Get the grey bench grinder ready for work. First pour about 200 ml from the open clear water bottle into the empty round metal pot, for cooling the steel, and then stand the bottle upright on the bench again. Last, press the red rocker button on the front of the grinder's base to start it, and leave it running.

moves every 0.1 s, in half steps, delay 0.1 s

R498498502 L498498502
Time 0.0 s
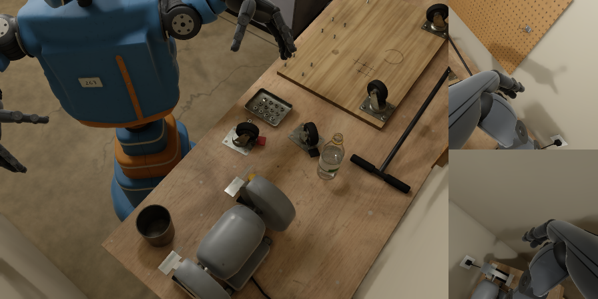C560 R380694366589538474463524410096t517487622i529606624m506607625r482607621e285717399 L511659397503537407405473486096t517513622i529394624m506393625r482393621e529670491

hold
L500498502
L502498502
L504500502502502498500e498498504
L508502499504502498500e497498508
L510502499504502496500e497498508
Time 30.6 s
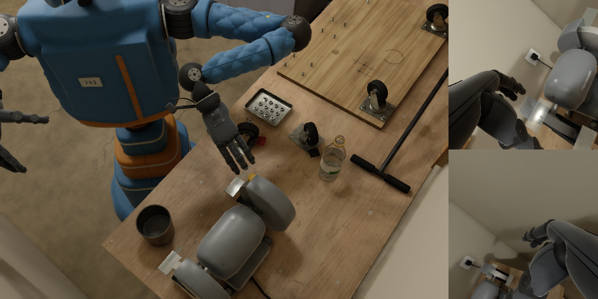C560 R380694366589538474463524410096t517487622i529606624m506607625r482607621e285717400 L489734376538591483467531589090t517507624i528400625m506400625r483400621e532699445

L417548465516510478500e418468397
L432572476516508482500e420470417
L453590486515504489500e430476436
L469598493513502493500e441500449
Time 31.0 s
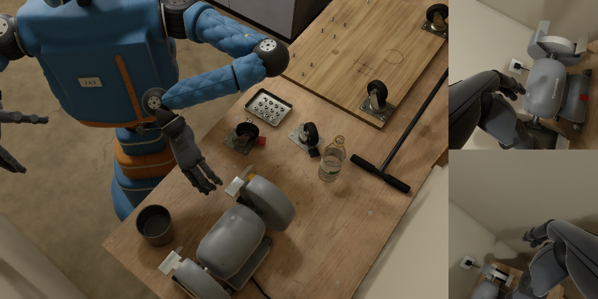C560 R380694366589538474463524410096t517487622i529606624m506607625r482607621e285717400 L472744368552585491479522595090t517507624i528400625m506400625r483400621e515693421

L477594494512500495500e454528458
L480590498510500497500e459544464
L482578500508500497500
L484566499508500497500
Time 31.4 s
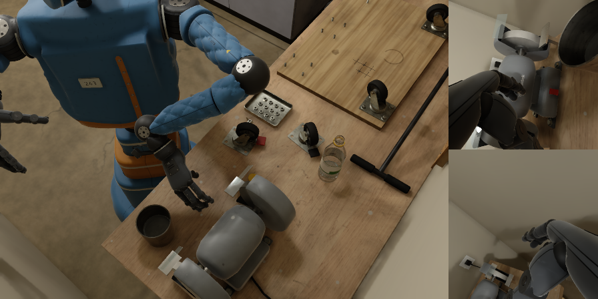C560 R380695366589538474463524410096t517487622i529606624m506607625r482607621e285717399 L466766366556583500480514597090t517507624i528400625m506400625r483400621e504697411

L488554499506500497500
L490540499504500500500
L494520503
hold
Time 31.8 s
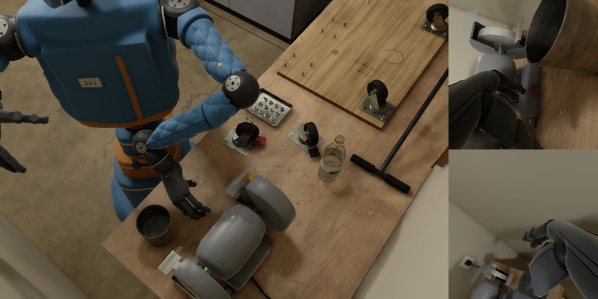C560 R380695366589538474463524410096t517487622i529606624m506607625r482607621e285717400 L463778366557582504480510597090t517507624i528400625m506400625r483400621e498704406

L500498504500502500500
hold
Lt500499500
Lt517489502i501493497m500497500
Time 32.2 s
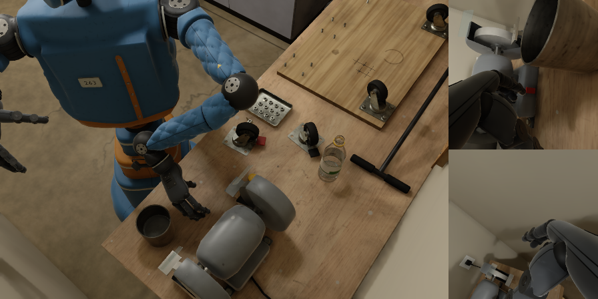C560 R380694366589538474463524410096t517487622i529606624m506607625r482607621e285717400 L463779366557582504480509598090t517507624i528400625m506400625r483400621e498705406

Lt547463495i502479491m500483498r499492498
Lt557436478i503469483m500463490r498483495
Lt536419459i504466475m500456480r497466484
Lt497425455m500468480r497471484
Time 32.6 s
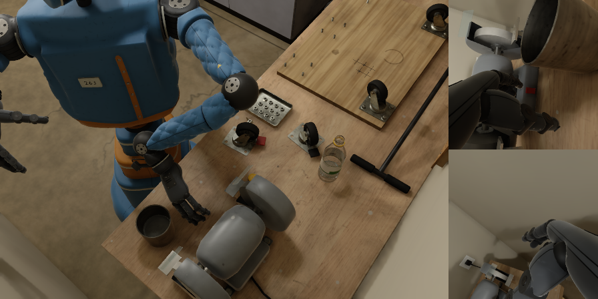C560 R380695366589538474463524410096t517487622i529606624m506607625r482607621e285717400 L463779366557582504480509598076t564473619i531380616m506380623r482392619e498705406

Lt480452470r498481487
Lt487483490m500494494r499491492
Lt494498502i500503504m500506506
Lt494507511i499511511m500547524r502523514
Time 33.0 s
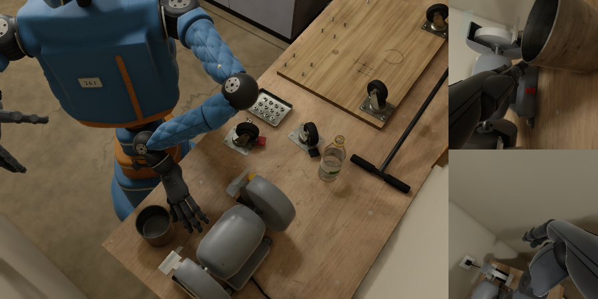C560 R380695366589538474463524410096t517487622i529606624m506607625r482607621e285717400 L463779366557582504480509598030t564400575i533358597m506348603r479361602e498705406

Lt487513515i497524519m500596507r507577513
Lt478518514i497526518m500599458r508599474
Lt478515508i498519511m500559439r505570446
Li499510505r501525448
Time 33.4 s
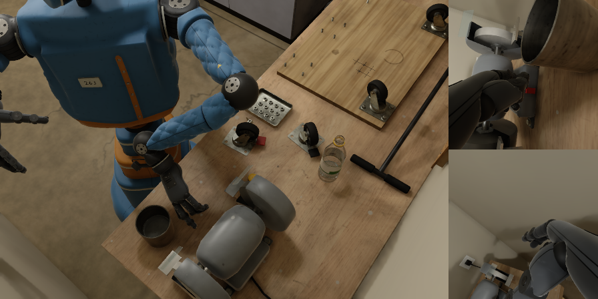C560 R380695366589538474463524410096t517487622i529606624m506607625r482607621e285717400 L463779366557582504480509598000t550412591i531380615m506445609r486438612e498705406

Lt494505502
Lt498503501m500500496
L502498500t499501499
L506510497t499501500r500500499
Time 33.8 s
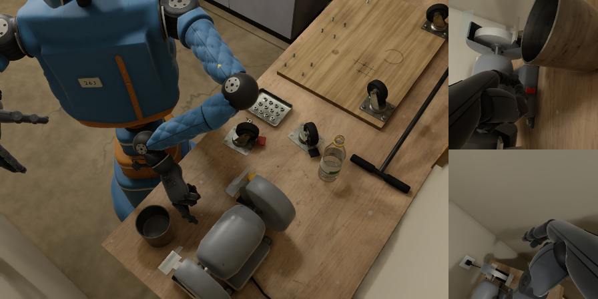C560 R380695366589538474463524410096t517487622i529606624m506607625r482607621e285717400 L463779366557582504480509598000t536422594i530390620m506460565r487463560e498705406

L512522495
L515534493
L519540492500498500500
L519538492
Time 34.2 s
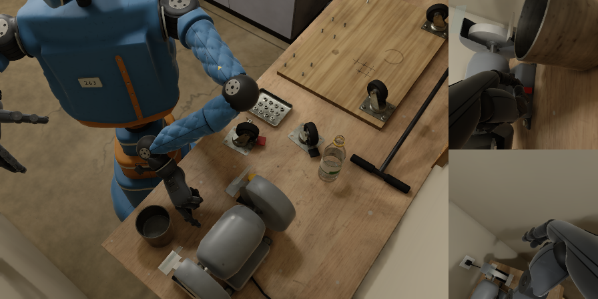C560 R380695366589538474463524410096t517487622i529606624m506607625r482607621e285717400 L465784364557582504480509598000t535423594i530390620m506460565r487463559e498707407

L517534492500500500500
L514528495
L510520497
L506510497
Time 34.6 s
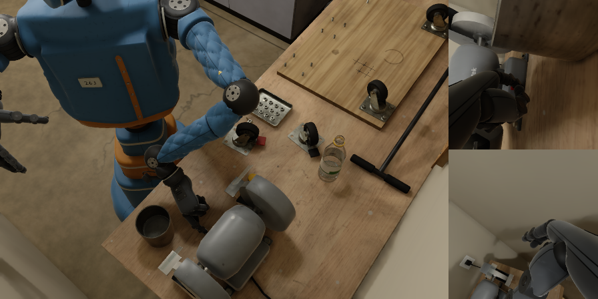C560 R380695366589538474463524410096t517487622i529606624m506607625r482607621e285717400 L469792362557582505480509597000t535423594i530390620m506460565r487463559e499711407

hold
hold
hold
hold
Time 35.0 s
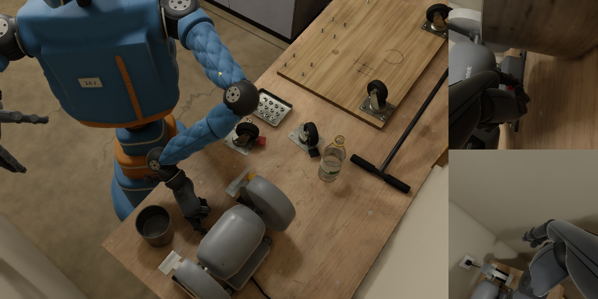C560 R380694366589538474463524410096t517487622i529606624m506607625r482607621e285717400 L469794362557582504480509597000t535423594i530390620m506460565r487463559e499712407

hold
hold
hold
L502498502
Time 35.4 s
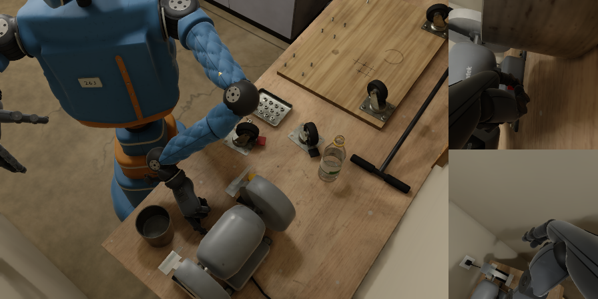C560 R380695366589538474463524410096t517487622i529606624m506607625r482607621e285717400 L469794362557582504480509597000t535423594i530390620m506460565r487463559e499712407

L506500499
L508500497
L508500497
L506498497
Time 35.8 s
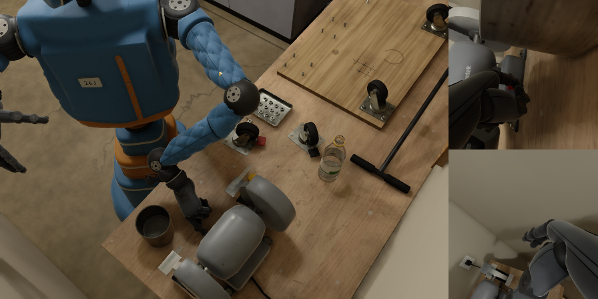C560 R380695366589538474463524410096t517487622i529606624m506607625r482607621e285717400 L470794361557582504480509597000t535423594i530390620m506460565r487463559e499712407

L506496497
L506496497
L506498497
L506498497
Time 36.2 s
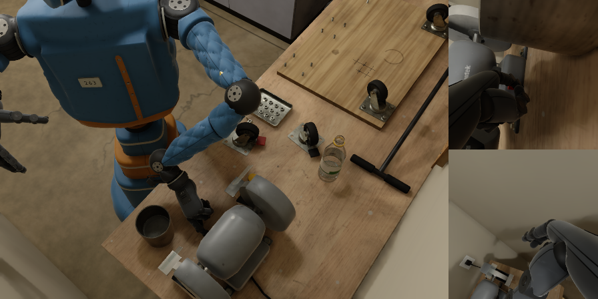C560 R380695366589538474463524410096t517487622i529606624m506607625r482607621e285717400 L471794360557582504480509598000t535423594i529391621m506460565r487463559e500712408

hold
L506498499
L506498499i500497499
L504498502
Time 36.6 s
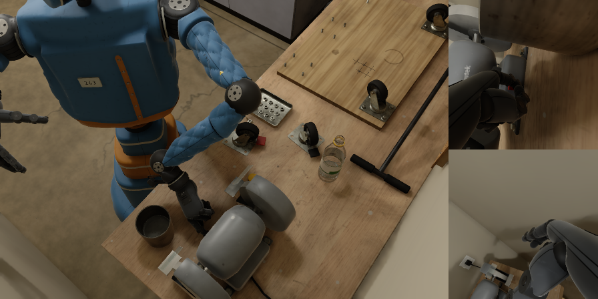C560 R380694366589538474463524410096t517487622i529606624m506607625r482607621e285717400 L472794360557582504480509598000t535423594i529392621m506460565r487463559e500712408

L500496504
L497494506i500496499
L495492507
L493492509i500497499
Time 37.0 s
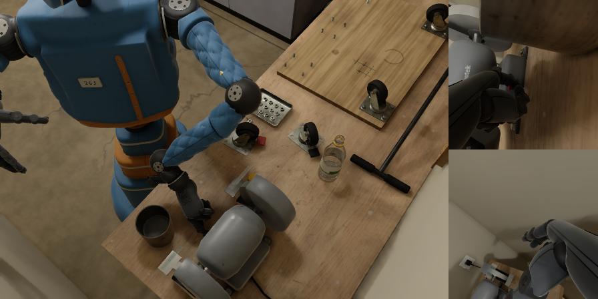C560 R380695366589538474463524410096t517487622i529606624m506607625r482607621e285717400 L472794360557582504480509598000t535423594i529390621m506460565r487463559e500712408

L491492509i500499500
L491492509i500501500
L491494509i500502501
L493494509
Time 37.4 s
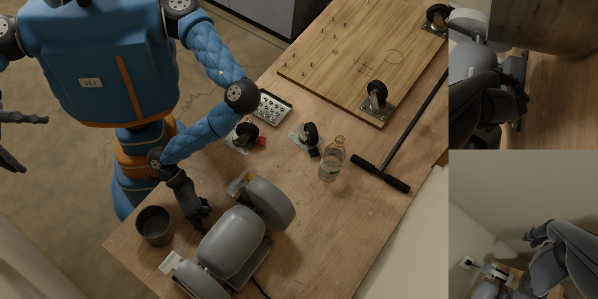C560 R380695366589538474463524410096t517487622i529606624m506607625r482607621e285717400 L470792362557582504480509597000t535423594i530388620m506460565r487463559e499711407

L493492507i500501500
L495488507
L497486506
L498486504
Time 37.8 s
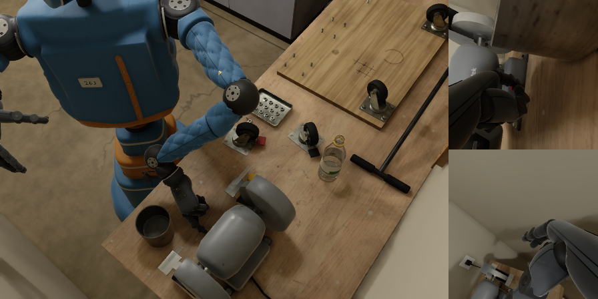C560 R380695366589538474463524410096t517487622i529606624m506607625r482607621e285717400 L468791363557582504480509598000t535423594i530390621m506460565r487463559e499711407

L496488504
L497488506
L497488506
L496488504
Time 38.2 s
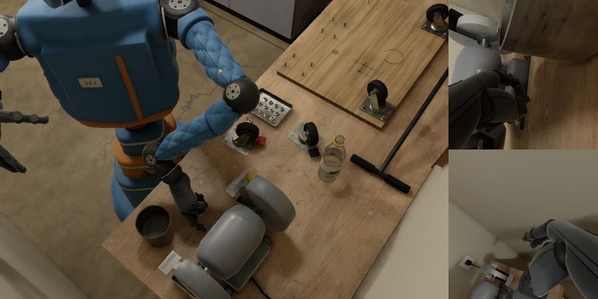C560 R380695366589538474463524410096t517487622i529606624m506607625r482607621e285717400 L467789364557582504480509597000t535423594i530390620m506460565r487463559e499710407

L496488504
L494488505
L496486504
L497486506
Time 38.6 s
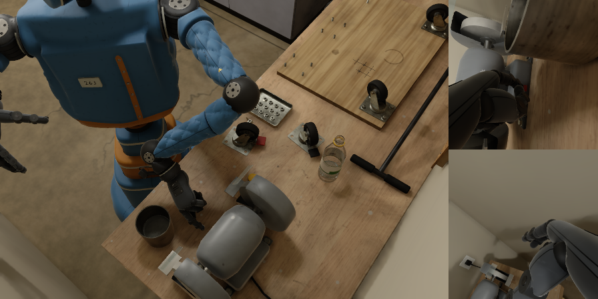C560 R380695366589538474463524410096t517487622i529606624m506607625r482607621e285717400 L466787364557582504480509597000t535423594i530390620m506460565r487463559e499708407

L497488506
L496488504
L496488504
L497488506
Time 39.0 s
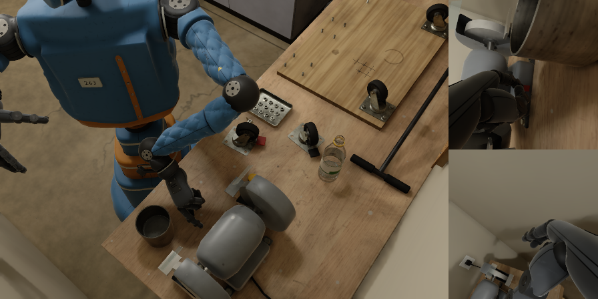C560 R380695366589538474463524410096t517487622i529606624m506607625r482607621e285717400 L466784365557582504480509597000t535423594i530390620m506460565r487463559e499707407

L497488506
L496486504
L498486504
L498486504
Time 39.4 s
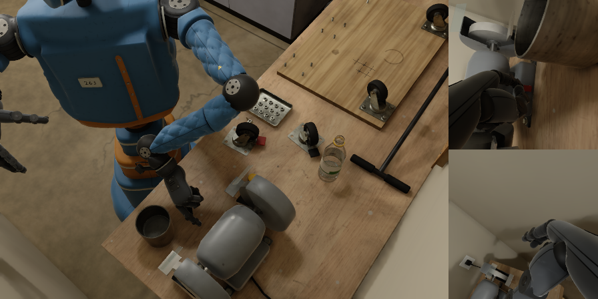C560 R380695366589538474463524410096t517487622i529606624m506607625r482607621e285717400 L465782366557582504480509597000t535423594i530390620m506460565r487463559e499706407

L496488504
L496488504
L496488504
L498486504
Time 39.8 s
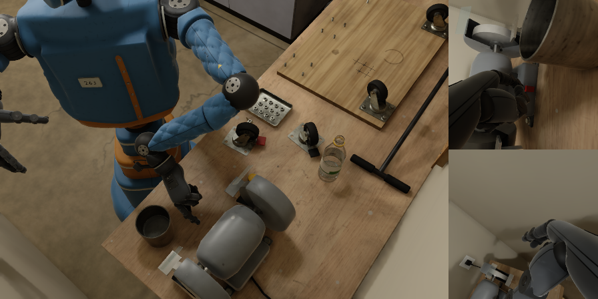C560 R380695366589538474463524410096t517487622i529606624m506607625r482607621e285717400 L464780366557582504480509597000t535423594i530390620m506460565r487463559e498705407

L499486506
L498486504
L496486504
L496488504
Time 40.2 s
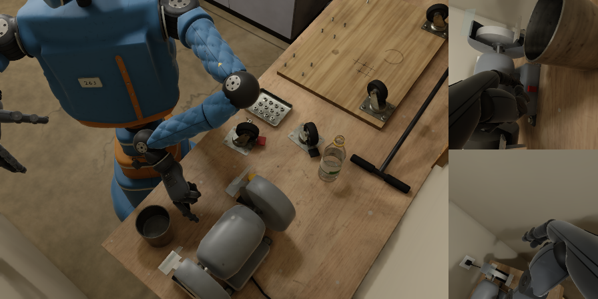C560 R380695366589538474463524410096t517487622i529606624m506607625r482607621e285717400 L463777367557582504480509597000t535423594i530390620m506460565r487463559e499703407

L496488504
L496488504
L497488506
L499486506
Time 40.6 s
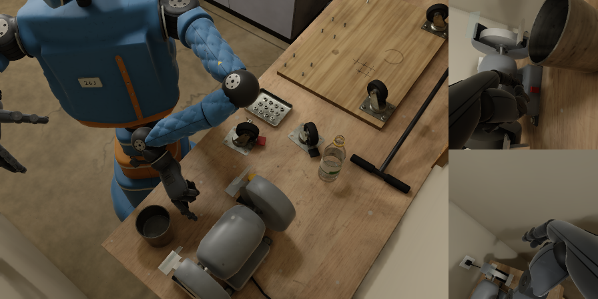C560 R380695366589538474463524410096t517487622i529606624m506607625r482607621e285717400 L463775367557582504480509597000t535423594i530390620m506460565r487463559e498702407

L498486504
L498486504
L496486504
L498488504
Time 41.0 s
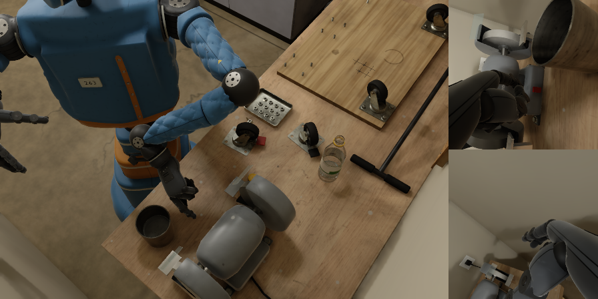C560 R380695366589538474463524410096t517487622i529606624m506607625r482607621e285717400 L462773368557582504480509597000t535423594i530390620m506460565r487463559e498701407

L498488504
L498486504
L496486504
L496488504
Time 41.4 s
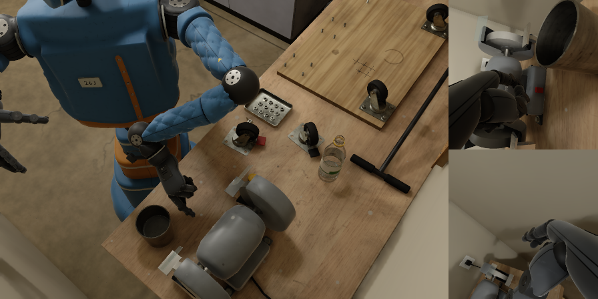C560 R380695366589538474463524410096t517487622i529606624m506607625r482607621e285717400 L461770368557582504480509597000t535423594i530390620m506460565r487463559e499699407

L498488504
L498486504
L498486504
L498486504e498484500
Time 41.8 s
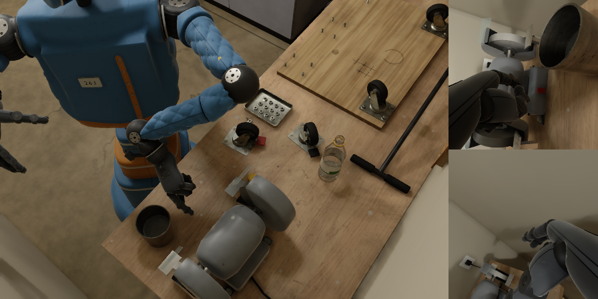C560 R380695366589538474463524410096t517487622i529606624m506607625r482607621e285717400 L461768369557582504480509597000t535423594i530390620m506460565r487463559e498698407

L498486504e498484500
L497488506e494486499
L497488506e494486499
L498486504e496486500
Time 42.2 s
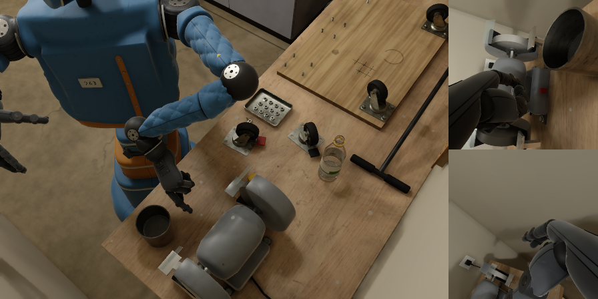C560 R380695366589538474463524410096t517487622i529606624m506607625r482607621e285717399 L460766369557582504480509597000t535423594i530390620m506460565r487463559e498695407

L498486504
L498486504
L498488504
L498488504
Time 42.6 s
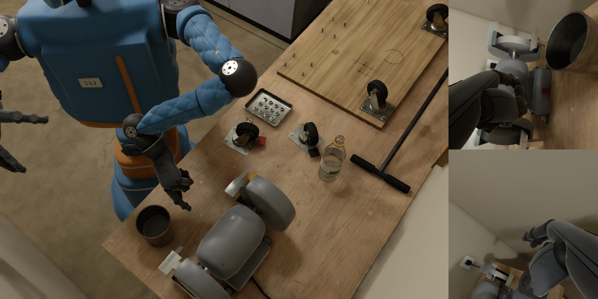C560 R380694366589538474463524410096t517487622i529606624m506607625r482607621e285717399 L460763370557582504480509597000t535423594i530390620m506460565r487463559e497693407

L498486504
L496486504
L496486504
L498488504e500486502
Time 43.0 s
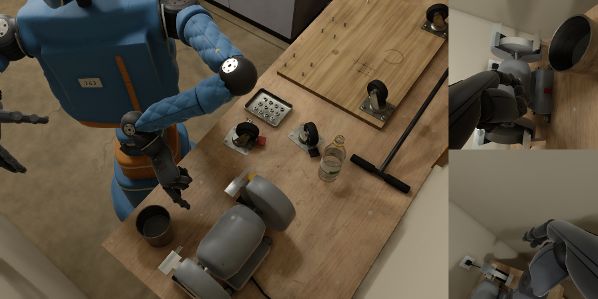C560 R380695366589538474463524410096t517487622i529606624m506607625r482607621e285717399 L459761370557582504480509597000t535423594i530390620m506460565r487463559e497691407

L498488504e498480502
L497486506e494484501
L497486506500500500500e500486502
L498488504e500490502
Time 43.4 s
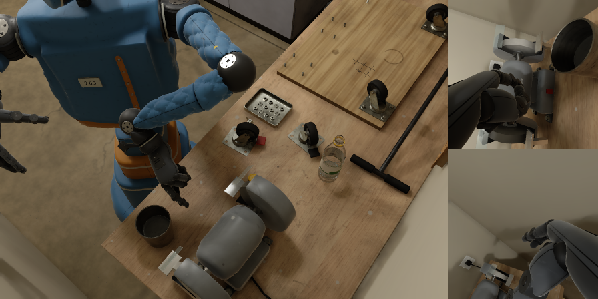C560 R380694366589538474463524410096t517487622i529606624m506607625r482607621e285717399 L458758371557582504480509598000t535423594i530390620m506460565r487463559e496688408

L500488504e498488502
L498486504e498486502
L496486504e494488501
L496486504e500490502
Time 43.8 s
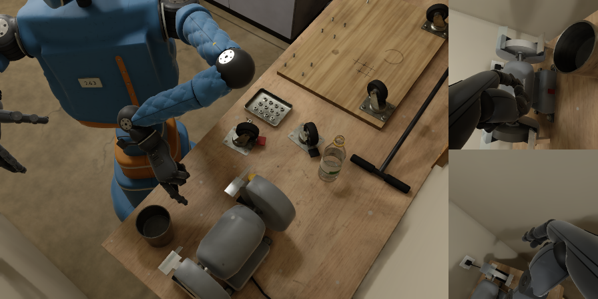C560 R380695366589538474463524410096t517487622i529606624m506607625r482607621e285717399 L458756371557582504480509598000t535423594i530390620m506460565r487463559e496685408

L498488504e498490502
L498488504e498488502
L498486504e496486502
L499486506e494486503
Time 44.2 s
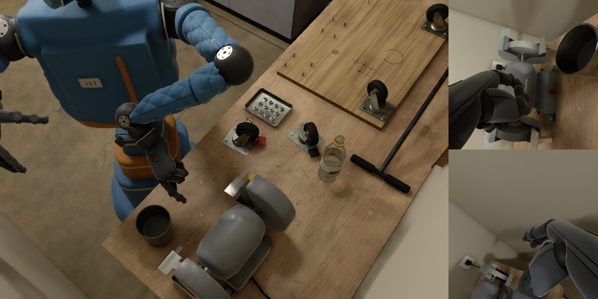C560 R380694366589538474463524410096t517487622i529606624m506607625r482607621e285717399 L457754371557582504480509598000t535423594i530390620m506460565r487463559e495683409

L499488506e496488502
L496488504e496486502
L496486504e496488502
L498486504e496490502
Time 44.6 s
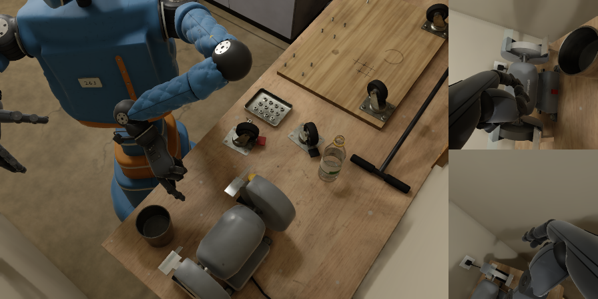C560 R380694366589538474463524410096t517487622i529606624m506607625r482607621e285717399 L457751372557582504480509598000t535423594i530390620m506460565r487463559e494679409

L498486504
L498486504
L498488504
L498488504
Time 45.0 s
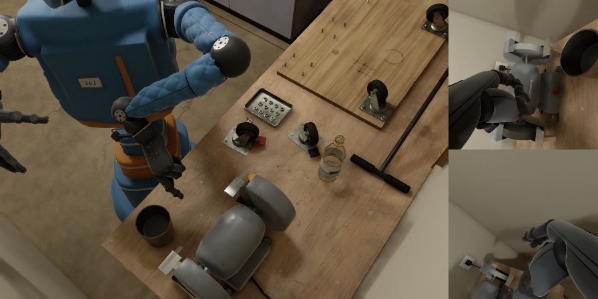C560 R380694366589538474463524410096t517487622i529606624m506607625r482607621e285717399 L456749372557582504480509598000t535423594i530390620m506460565r487463559e493677410

L499486506
L499488506
hold
L500496502
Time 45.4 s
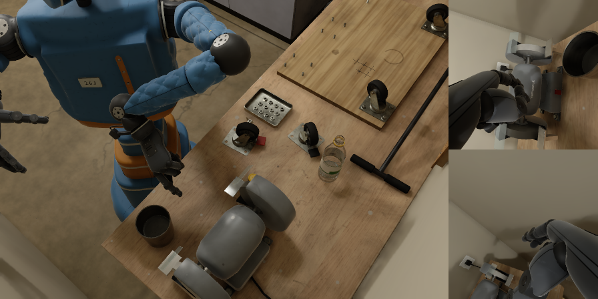C560 R380695366589538474463524410096t517487622i529606624m506607625r482607621e285717399 L456747373557582504480509598000t535423594i530390620m506460565r487463559e493676411

hold
hold
hold
hold
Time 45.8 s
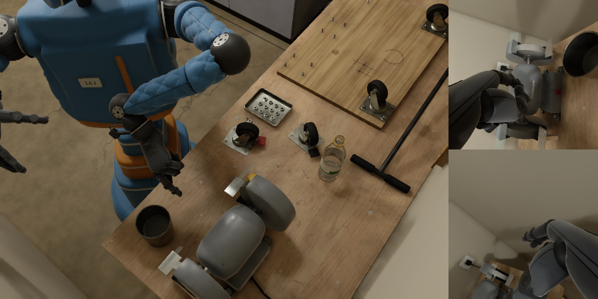C560 R380695366589538474463524410096t517487622i529606624m506607625r482607621e285717399 L456746373557582504480509598000t535423594i530390620m506460565r487463559e493676411

Lt500505507i500500501m500501504
Lt498524521i500502501m500501519r501503511
Lt490558531i500503503m500476550r500493542
Lt487569523i500504502m500445554r497458560
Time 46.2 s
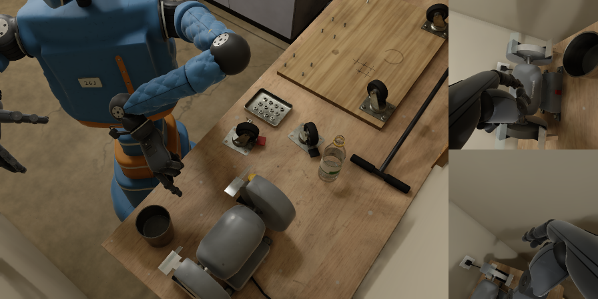C560 R380695366589538474463524410096t517487622i529606624m506607625r482607621e285717399 L456746373557582504480509598000t535430603i529390621m506462571r487464562e493676411

Lt486558509m500436536r495432546
Lt490539496m500455510r495445519
Lt494521495m500479499r498473501
Lr499487498
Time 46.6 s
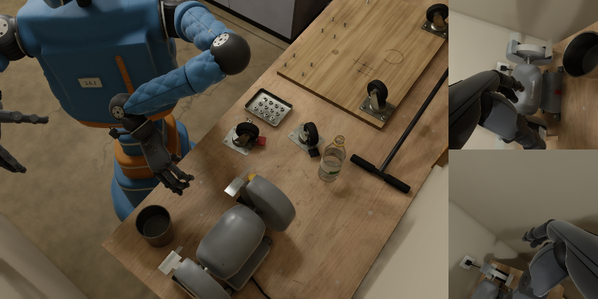C560 R380695366589538474463524410096t517487622i529606624m506607625r482607621e285717399 L456746373557582504480509598089t520502625i529394623m506400626r483407623e493676411

Lr499491499
hold
hold
hold
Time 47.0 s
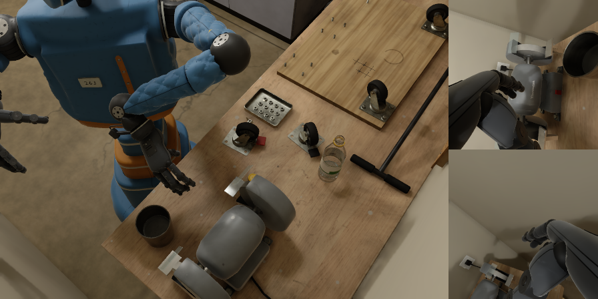C560 R380695366589538474463524410096t517487622i529606624m506607625r482607621e285717399 L456746373557582504480509598096t517513622i529394623m506393624r482393621e493676411

hold
hold
hold
hold
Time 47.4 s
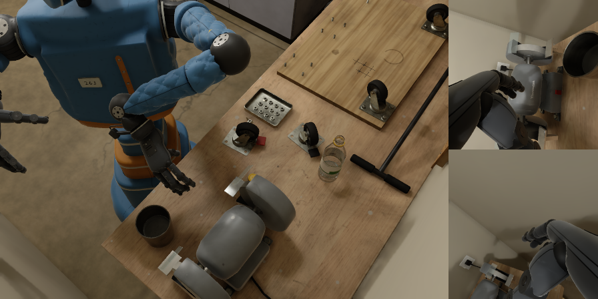C560 R380695366589538474463524410096t517487622i529606624m506607625r482607621e285717399 L456746373557582504480509598096t517513622i529394623m506393624r482393621e493676411

hold
hold
hold
hold
